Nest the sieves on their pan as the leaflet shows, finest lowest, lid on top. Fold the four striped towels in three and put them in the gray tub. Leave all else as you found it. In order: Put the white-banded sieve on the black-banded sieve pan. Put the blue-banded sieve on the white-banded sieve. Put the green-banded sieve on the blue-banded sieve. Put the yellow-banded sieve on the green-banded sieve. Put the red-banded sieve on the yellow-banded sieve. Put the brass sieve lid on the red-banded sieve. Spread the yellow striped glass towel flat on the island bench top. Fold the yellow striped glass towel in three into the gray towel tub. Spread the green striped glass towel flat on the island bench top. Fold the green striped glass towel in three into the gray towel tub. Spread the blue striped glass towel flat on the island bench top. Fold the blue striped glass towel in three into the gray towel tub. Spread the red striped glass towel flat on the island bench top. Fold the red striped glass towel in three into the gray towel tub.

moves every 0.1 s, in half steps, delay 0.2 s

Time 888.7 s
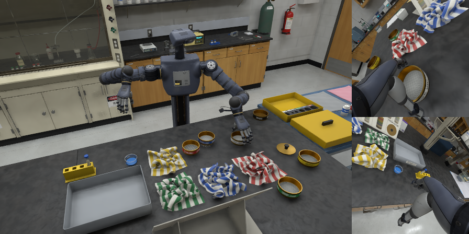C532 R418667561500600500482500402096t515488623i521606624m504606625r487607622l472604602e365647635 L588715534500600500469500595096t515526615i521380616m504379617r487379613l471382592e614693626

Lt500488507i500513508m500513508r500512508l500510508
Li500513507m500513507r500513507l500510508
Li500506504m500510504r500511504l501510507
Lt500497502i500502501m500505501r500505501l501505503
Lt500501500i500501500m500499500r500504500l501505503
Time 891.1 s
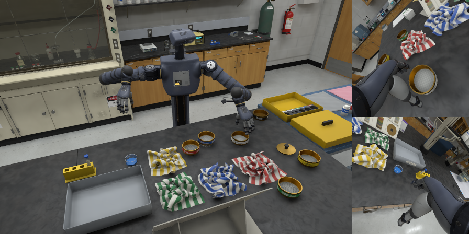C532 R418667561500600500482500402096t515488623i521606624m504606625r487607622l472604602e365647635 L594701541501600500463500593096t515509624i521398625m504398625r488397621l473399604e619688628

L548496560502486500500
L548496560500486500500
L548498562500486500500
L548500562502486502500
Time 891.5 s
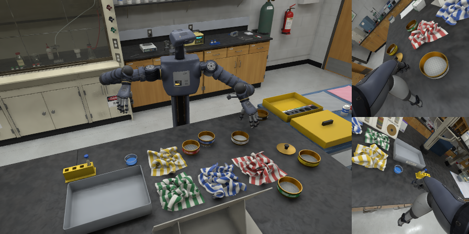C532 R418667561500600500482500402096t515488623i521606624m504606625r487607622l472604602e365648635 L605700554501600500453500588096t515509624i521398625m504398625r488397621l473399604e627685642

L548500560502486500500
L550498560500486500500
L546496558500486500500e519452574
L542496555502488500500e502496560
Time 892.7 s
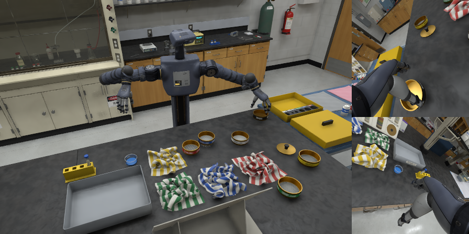C532 R418667561500600500482500402096t515488623i521606624m504606625r487607622l472604602e365648635 L636699594500600500428500569096t515509624i521398625m504398625r488397621l473399604e630685683

L513514517
L506508506500498498500
hold
hold
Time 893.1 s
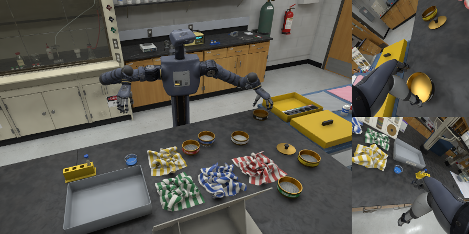C532 R418667561500600500482500402096t515488623i521606624m504606625r487607622l472604602e365648635 L642702601500600501424500565096t515509624i521398625m504398625r488397621l473399604e625691688

L493498489500502502500t500503499i500497499m500496500r500497500l499497499
L484496479498504502500t500512494i500488494m500488495r500488496l499490493
L469492462496506504500t500516492i500484492m500485493r500486493l500486489
L458490447496510506500t500514492i500485492m500486492
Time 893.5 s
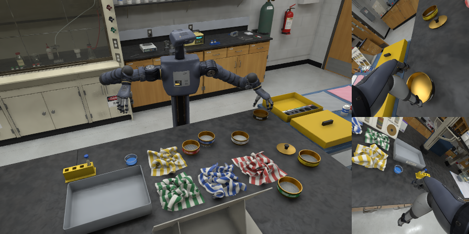C532 R418667561500600500482500402096t515488623i521606624m504606625r487607622l472604602e365648635 L642702601500600500424500565096t515509624i521397625m504397625r488396621l472398603e625691688

L453488436494512506500t498508495i501488492r500492495e529462460
L449488434493512508500t500503498i501491494l499495495
L449488436493510508500i501495495r500497498l499496497
L449486436493510508500i500500499
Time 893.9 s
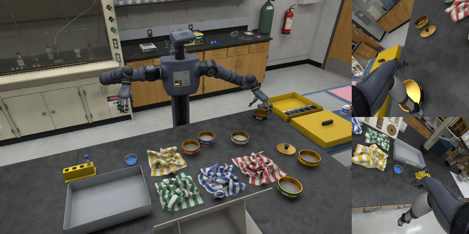C532 R418667561500600500482500402096t515488623i521606624m504606625r487607622l472604602e365648635 L633700590497600497428500570096t515525616i521382619m504381617r488382615l473387596e630685681

L449488434493512508500
L451490434491512507500
L451492434491512507500e499504438
L449496432493512508500
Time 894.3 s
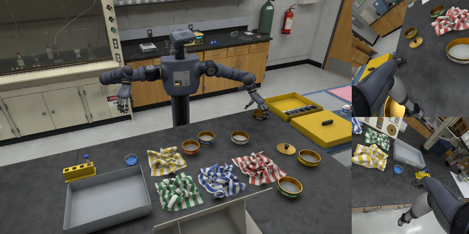C532 R418667561500600500482500402096t515488623i521606624m504606625r487607622l472604602e365648635 L621697575491599494435499576096t515526615i521379615m504379616r487379613l472383593e636673670

L447500430493512508500
L447504432493512508500
L447504434493512508500
L449504434493510508500
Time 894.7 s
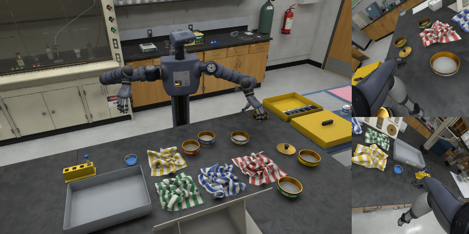C532 R418667561500600500482500402096t515488623i521606624m504606625r487607622l472604602e365648635 L610696560485598490442499581096t515526615i521380615m504379616r487379613l472383592e633679654

L451506434495510508500
L451508434495512508500
L452518440494510506500
L460528449494508506500
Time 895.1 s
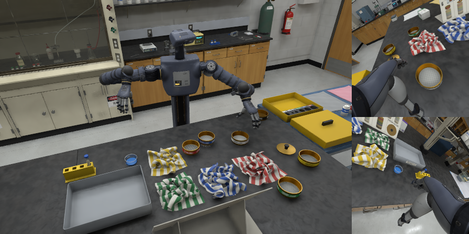C532 R418667561500600500482500402096t515488623i521606624m504606625r487607622l472604602e365648635 L598697545478597489449499586096t515526615i521380615m504379616r487379613l472383592e626686639

L476530468
L491524487498502502500
L496514498
L500506500
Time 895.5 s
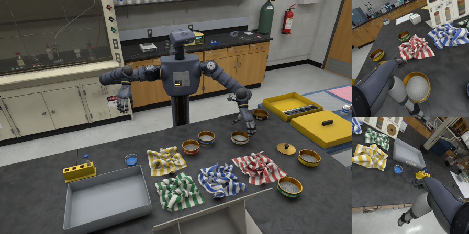C532 R418667561500600500482500402096t515488623i521606624m504606625r487607622l472604602e365648635 L589702534474596487454499589096t515526615i521380615m504379616r487379613l472383592e619691631

hold
hold
L500504500
L500510502
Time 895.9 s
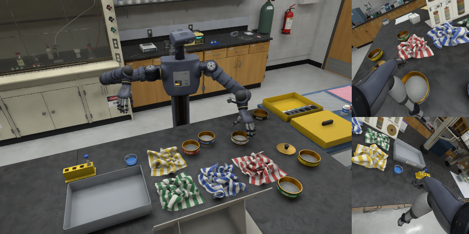C532 R418667561500600500482500402096t515488623i521606624m504606625r487607622l472604602e365648635 L589704534473596487455500589096t515526615i521380615m504379616r487379613l472383592e618692631

L500522502
L500528500
L500532500
L500532502
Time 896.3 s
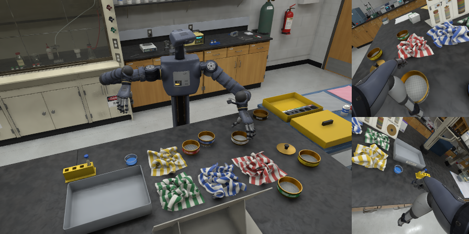C532 R418667561500600500482500402096t515488623i521606624m504606625r487607622l472604602e365648635 L589707534474596487455500589096t515526615i521380615m504379616r487379613l472383592e618693632

L500524502
L500514500
L500506500
hold
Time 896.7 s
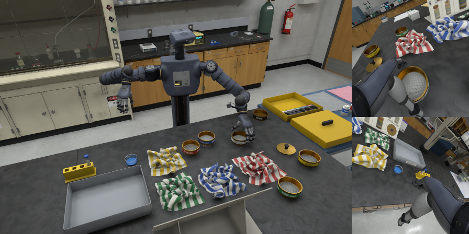C532 R418667561500600500482500402096t515488623i521606624m504606625r487607622l472604602e365648635 L589714534473596487455500589096t515526615i521380615m504379616r487379613l472383592e618695634

hold
hold
Lt500494504i500510507m500508506r500508506l500508506
Lt500488507i500514508m500512508r500512508l500511509
L500500500i500516508m500513507r500512507l500511508
